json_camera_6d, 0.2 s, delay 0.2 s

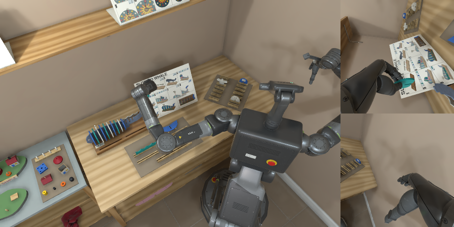R 763 -209 1265, 5 61 79, 37 -75 56, 96, tips 15 -12 123, 21 106 124, 4 106 125, -13 107 122, -28 104 102. L -139 -140 1441, -35 6 93, -79 52 -33, 1, tips 15 -38 124, 24 -53 125, 7 -55 125, -10 -43 56, -22 -42 51. Base. Camera 1360, -4 -62 -79
{"right": {"position": [0.763, -0.209, 1.265], "rotation": [-0.929, -0.263, 0.261, 0.367, -0.745, 0.557], "gripper": 0.096, "thumb": [0.015, -0.012, 0.123], "index": [0.021, 0.106, 0.124], "middle": [0.004, 0.106, 0.125], "ring": [-0.013, 0.107, 0.122], "little": [-0.028, 0.104, 0.102]}, "left": {"position": [-0.139, -0.140, 1.441], "rotation": [0.508, 0.851, 0.134, -0.787, 0.522, -0.329], "gripper": 0.001, "thumb": [0.015, -0.038, 0.124], "index": [0.024, -0.053, 0.125], "middle": [0.007, -0.055, 0.125], "ring": [-0.010, -0.043, 0.056], "little": [-0.022, -0.042, 0.051]}, "base": [0.000, 0.000, 0.000]}

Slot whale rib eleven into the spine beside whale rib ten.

{"right": {"position": [0.763, -0.209, 1.265], "rotation": [-0.929, -0.262, 0.262, 0.367, -0.745, 0.557], "gripper": 0.096, "thumb": [0.015, -0.012, 0.123], "index": [0.021, 0.106, 0.124], "middle": [0.004, 0.106, 0.125], "ring": [-0.013, 0.107, 0.122], "little": [-0.028, 0.104, 0.102]}, "left": {"position": [-0.247, -0.088, 1.415], "rotation": [0.455, 0.884, 0.108, -0.839, 0.466, -0.282], "gripper": 0.000, "thumb": [0.017, -0.052, 0.120], "index": [0.022, -0.044, 0.122], "middle": [0.006, -0.048, 0.122], "ring": [-0.011, -0.043, 0.056], "little": [-0.022, -0.042, 0.051]}, "base": [0.000, 0.000, 0.000]}
